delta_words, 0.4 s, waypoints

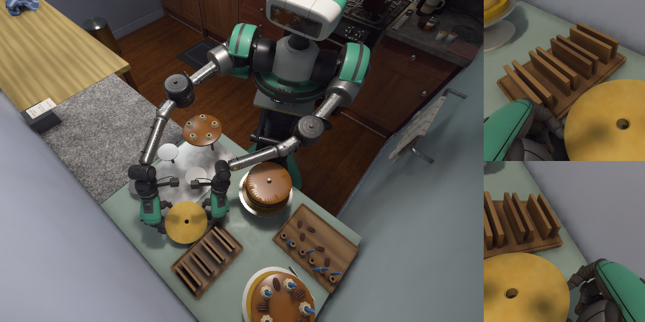R -263 822 220, 16 98 8, -8 9 -99, 54, tips 15 0 124, 14 94 125, 6 43 74, -10 40 66, -21 39 60. L -126 861 249, -50 87 1, -37 -23 90, 29, tips 15 -16 124, 14 -78 125, 6 -43 74, -10 -40 66, -21 -39 60. Base. Camera 887, 1 87 50, 100 -1 0

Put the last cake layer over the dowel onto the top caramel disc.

R right 9 up 3 away 1 tipright 1 close 1t500500500i501499501m500500500r500500501l501500500 L left 8 up 9 near 1 tipaway 0 close 1t500499500i500500500m501500500r500500500l500500500 B500500500
